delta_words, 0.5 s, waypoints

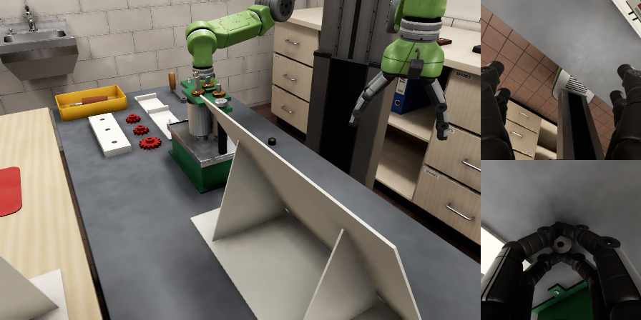R -107 480 998, 0 100 -1, 98 0 -19, 0, tips 20 -2 146, 18 4 146, -18 3 145, -18 -3 146. L 284 286 597, 0 100 0, -93 0 37, 126, tips 18 74 147, 18 -74 147, -18 -74 147, -18 74 147. Base. Camera 1345, 0 52 85, 100 1 0

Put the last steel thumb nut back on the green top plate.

R up 35 near 6 ccw 17t499504498i500492497m500495498r500506497 L right 0 cw 1 B500500500
